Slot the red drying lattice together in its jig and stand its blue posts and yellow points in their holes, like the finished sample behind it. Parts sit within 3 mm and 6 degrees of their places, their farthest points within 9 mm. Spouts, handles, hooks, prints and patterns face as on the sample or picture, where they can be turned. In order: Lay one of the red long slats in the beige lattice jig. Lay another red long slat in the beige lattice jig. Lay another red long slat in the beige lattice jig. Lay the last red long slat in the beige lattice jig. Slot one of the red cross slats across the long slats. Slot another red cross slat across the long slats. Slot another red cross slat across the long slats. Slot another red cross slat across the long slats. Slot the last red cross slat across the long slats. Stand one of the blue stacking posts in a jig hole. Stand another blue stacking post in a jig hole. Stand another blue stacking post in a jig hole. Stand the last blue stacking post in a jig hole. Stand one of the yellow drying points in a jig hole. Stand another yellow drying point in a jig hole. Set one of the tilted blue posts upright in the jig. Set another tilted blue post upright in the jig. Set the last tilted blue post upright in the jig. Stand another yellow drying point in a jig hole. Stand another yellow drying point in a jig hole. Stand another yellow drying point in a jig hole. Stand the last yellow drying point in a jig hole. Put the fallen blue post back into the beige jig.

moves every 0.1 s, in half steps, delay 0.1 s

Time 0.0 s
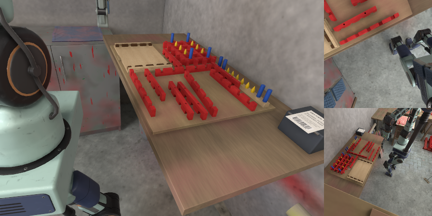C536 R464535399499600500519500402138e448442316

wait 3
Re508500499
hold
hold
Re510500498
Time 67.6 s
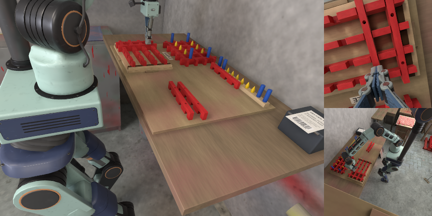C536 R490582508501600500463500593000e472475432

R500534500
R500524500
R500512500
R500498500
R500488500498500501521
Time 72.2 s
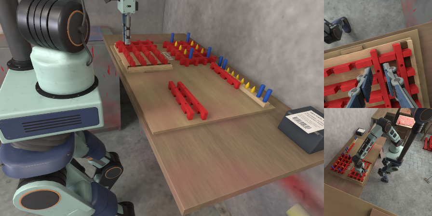C536 R465579498500600499463501593027e461463423

R517500473500512500500
R527500458500520500500
R534502444500526500497
R541502434500532500500
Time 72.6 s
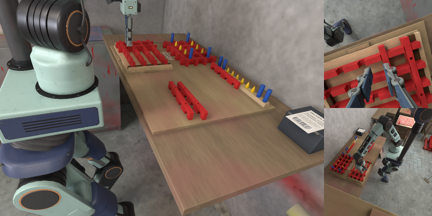C536 R469580491500600499473501596027e462461420

R544502426500534500500e497472458
R544502426500536500500
R544502426500536500500
R546502425500536500500
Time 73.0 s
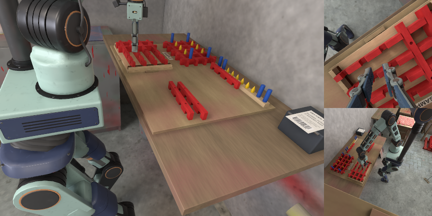C536 R478580475500600500499500600024e462455411

R548502425498536501500
R545500423498536501500
R544502426499534498500
R544502426499534498500
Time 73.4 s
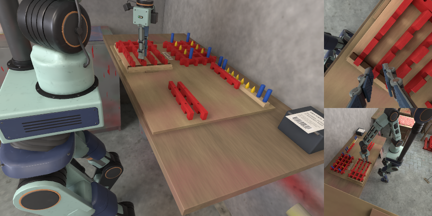C536 R489580459500600500526500596024e463450402

R546502425498536501500
R546502425498534501500
R546502425497534499500
R544502426499536498500
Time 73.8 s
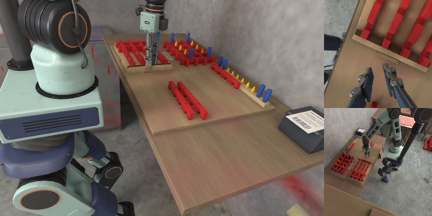C536 R499581443500600500550500586024e464448394

R546502425500536500500
R545502423500536500500
R544502426497534499500
R546502425497536499500
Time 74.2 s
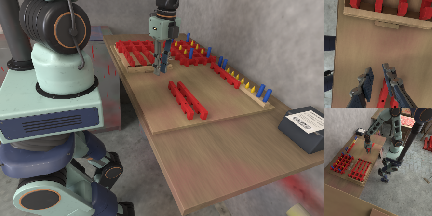C536 R509581426500600501572500569024e465446388

R546502425500534500500
R546502425500534500500e508500492
R544502426497534499500e509500496
R537502436497532499500
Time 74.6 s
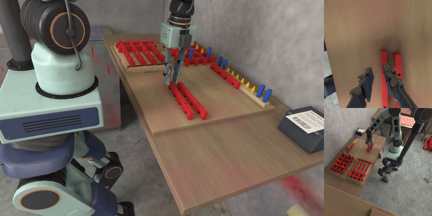C536 R519582410500600501588500548024e467446384

R534502444499526498500
R524500461499518498500
R516500476498512501500
R508502488498506501500
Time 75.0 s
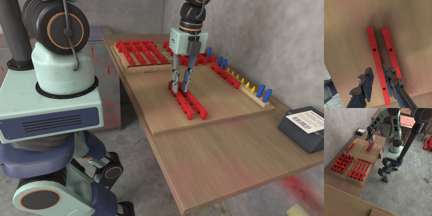C536 R525582400500600500595500532024e469446383

R503506497
hold
hold
hold
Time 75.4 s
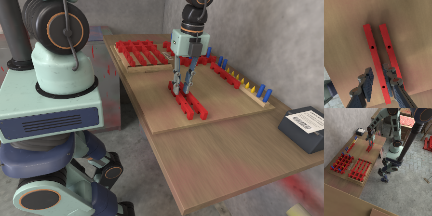C536 R526583399500600500595500531024e470446383

R501506502
R503512503
R503520501
R500526500
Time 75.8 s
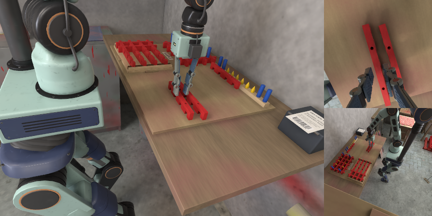C536 R526585399500600500595500531024e472447384

R498522501
R501516502
hold
R500502500
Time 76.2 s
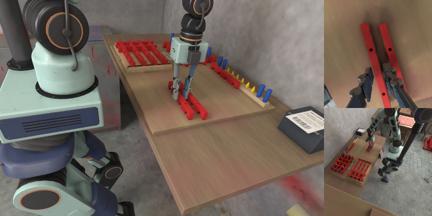C536 R526589399500600500595500531024e475449386

hold
R500500500500500500476
hold
hold
hold
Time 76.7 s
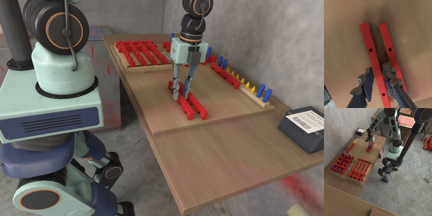C536 R526589399500600500595500531018e475449387

hold
hold
R500492500
R499480498
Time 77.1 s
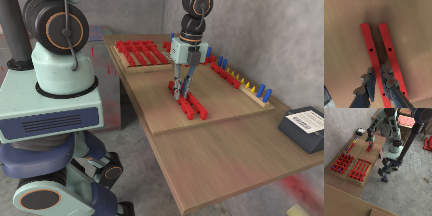C536 R526589399500600500595500531013e475449387

R495464509500504500500
R489450525500510500500
R480454544500520500500
R472470565500530500500
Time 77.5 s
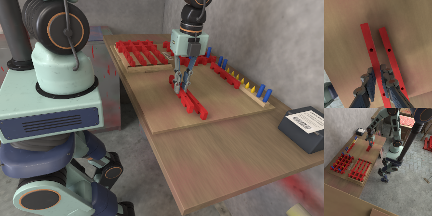C536 R525582401500600500596500527013e469446383

R465486579500536500500
R462494582500538500500
R464498581502538499500
R465500581503538501500
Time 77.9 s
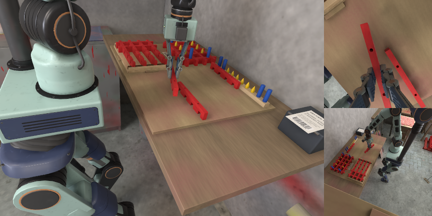C536 R518577417500600499600500502013e464445385

R464500581503540501500
R462500582502540499500
R462500582502538499500e485510540
R463500580502538499500
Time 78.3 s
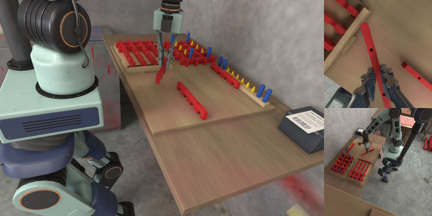C536 R510577435501600500596499473013e462447392

R464498581502538499500
R465498581503538501500
R464500581501538502500
R465500579500538500500
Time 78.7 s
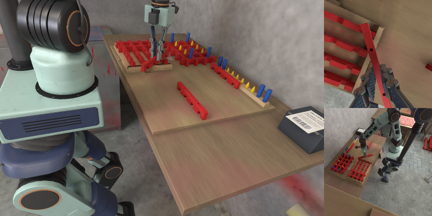C536 R501577452500600500585500447013e459450401

R463498580502538499500
R464498581504538498500
R464500581502538499500
R463500580503536501500
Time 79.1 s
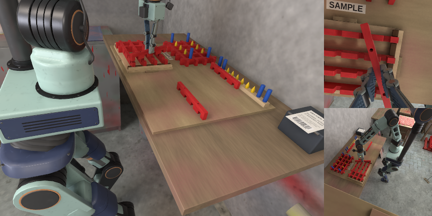C536 R493577470501600500566499425013e456454411

R465500574503534501500e475526544
R472498565502532499500
R479498551502524499500
R484500533500516500500
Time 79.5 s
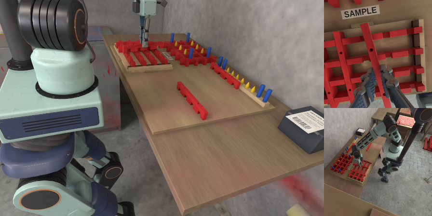C536 R486577486501600500545500410013e451460421

R493502518500508500500
R497504508
R498504501503500501500
hold
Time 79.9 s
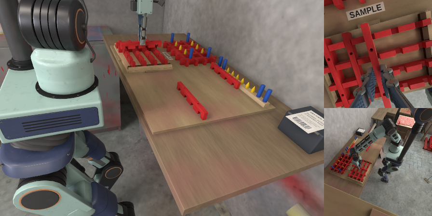C536 R484577491501600500538499407013e449462424

hold
hold
R503504497497502499500
R503512497496502500500
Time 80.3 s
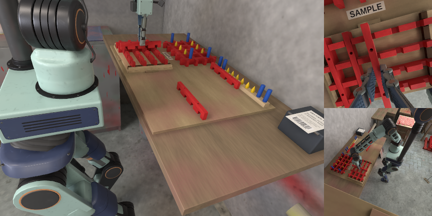C536 R483578491500600500537500407013e450462423

R501518497496502502500
R499522498
R500524500
R500526500
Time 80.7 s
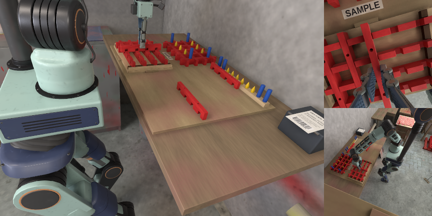C536 R484581490500600498536499407013e450464426

R503526501
R502526499
R502528499
R503528501
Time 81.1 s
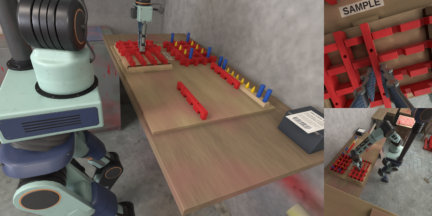C536 R484585490500600499536499407013e450465427

R500524500
R500524500
R500526500
R500524500
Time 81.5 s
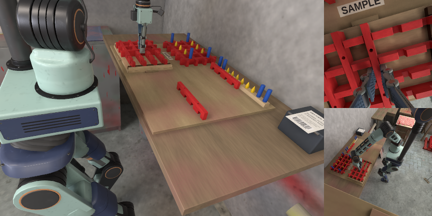C536 R484587490500600499536499407013e451466428

R500514500
R500504500
hold
R500502500
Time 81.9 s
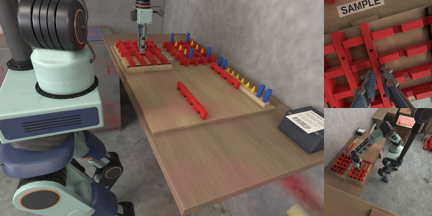C536 R484587490500600498536499407013e451466428

hold
hold
R500502500500500500511
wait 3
R500492500
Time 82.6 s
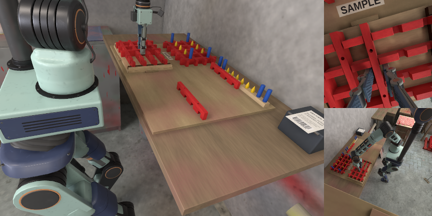C536 R484588490500600498536499407024e451466428

R500476500
R501454497500498500500
R506434493500496500500
R516440476498488501500
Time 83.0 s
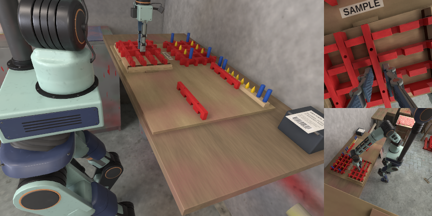C536 R484582490500600499537499407024e450464426

R530464448498474501500
R539490430500466500500
R543502424500464500500
R543506424498462501500e519478463
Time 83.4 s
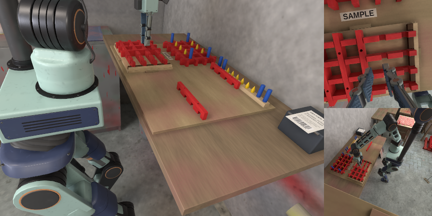C536 R490574480500600499552499414024e453457416

R543508424498462501500e517482464
R542508427500464500500e519484463
R542508427500464500500
R541508425498462501500
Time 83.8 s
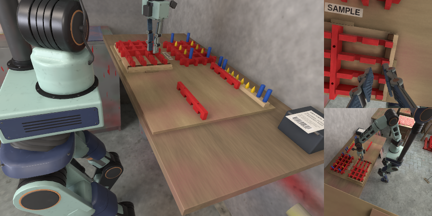C536 R499575464501600499574499432024e457453408

R541508425498462501500
R542506427500462500500
R542506427500464500500
R543508424498464501500
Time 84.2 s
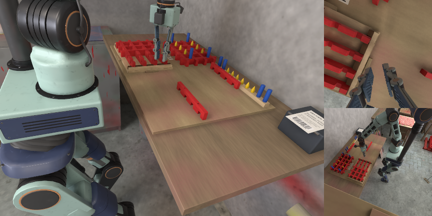C536 R508577448500600500590500456024e462450400

R544508426498462501500
R541508425498462501500
R540506426499464498500
R541506425499462498500
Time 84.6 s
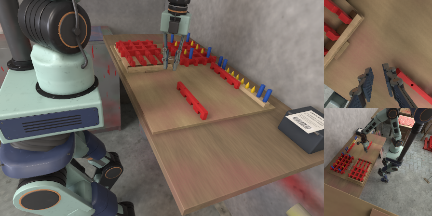C536 R518578432500600500598500482024e467448394

R542508427498462501500
R544508426498462501500
R544508426500462500500
R539506430500466500500
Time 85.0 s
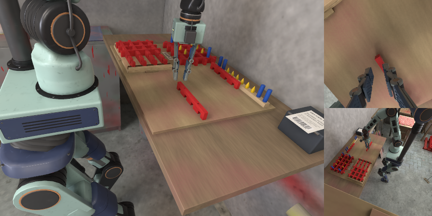C536 R527580416500600500599500510024e471448388

R534506437498470501500e518504492
R526504454497476499500e514502498
R518504470499484498500e510502498
R510504483500492500500e507502497
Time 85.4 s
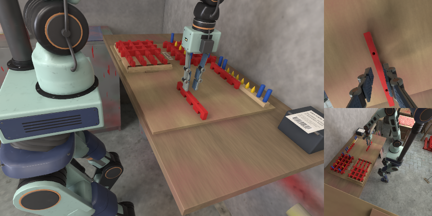C536 R535581402500600500595500533024e476448385

R505506491498496501500
hold
hold
R498500501
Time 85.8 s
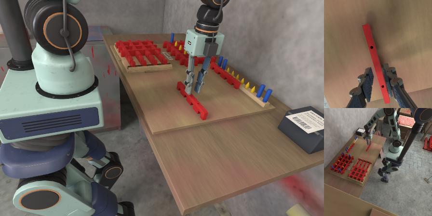C536 R536582400500600500593501537024e477449385

hold
hold
R500508500
R500516500502500499500
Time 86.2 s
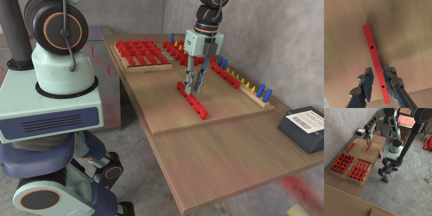C536 R536582400500600499593501536024e477449385

R501524502
R498526501
R499522503
R500516500
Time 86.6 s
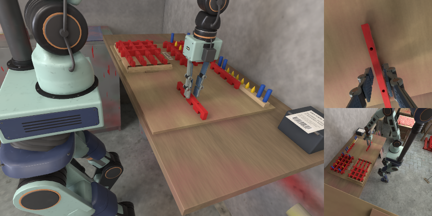C536 R536587400500600500593500536024e480450387

hold
hold
hold
R500500500500500500476
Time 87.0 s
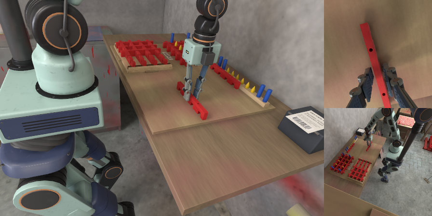C536 R536589400500600500593500536024e481451388

hold
hold
hold
hold
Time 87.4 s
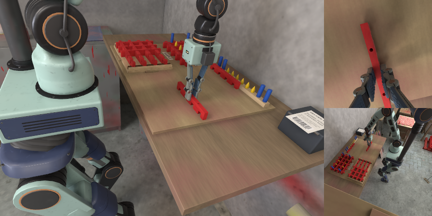C536 R536589400500600500593500536013e481451388

hold
R498494501
R497482503500502500500
R493470514500508500500
R484464529500516500500
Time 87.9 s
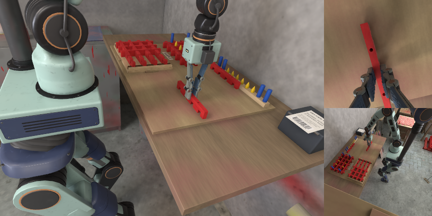C536 R535587400500600500593500536013e480451387

R474468544500524500500
R467478554500532500500
R465488559500534500500
R464494562500534500500
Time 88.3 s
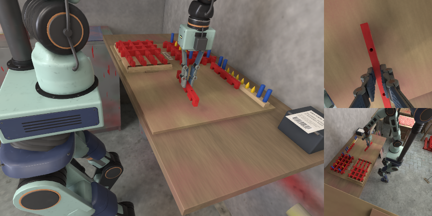C536 R530581409500600500598500519013e473448387

R464494562500536500500
R463494560501536502500
R463494560503536501500
R466494561502536499500
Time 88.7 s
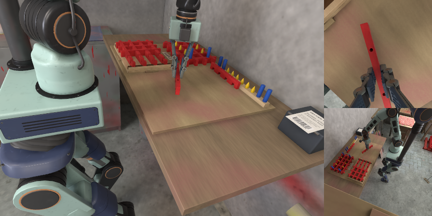C536 R522579422500600499600500493013e468448391

R466494561502534499500
R463496560500534500500
R463496560501536502500
R464494562503536501500e479504527
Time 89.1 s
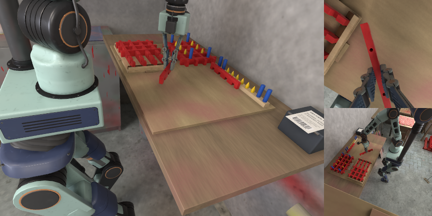C536 R514578435501600500594499467013e465448395

R463494560502536499500e477506527
R463494560502536499500
R463494560500536500500
R464494562500534500500
